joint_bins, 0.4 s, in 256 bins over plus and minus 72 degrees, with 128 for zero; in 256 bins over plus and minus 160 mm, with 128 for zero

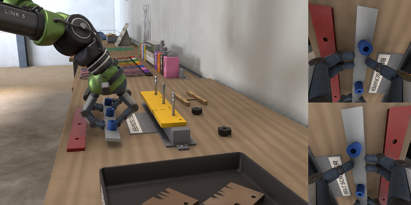R joints -30 -24 99 -29 -42 -134, 330 -118 18, 1 0 -100, -100 0 -1, 22, tips 0 -21 127, 12 18 130, -12 18 129. L joints -46 -17 94 -36 -52 -117, 329 36 19, 1 -1 -100, 100 0 1, 22, tips 0 21 128, 12 -18 130, -12 -18 130. Torso joints 834. Base. Camera 307 -892 280, 16 95 -25, 98 -17 -1

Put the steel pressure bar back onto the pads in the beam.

123 120 150 124 119 129 15 128 128 128 128 128 128 128 128 128 123 121 150 124 117 127 14 128 128 128 128 128 128 128 128 128 128 128 128 128
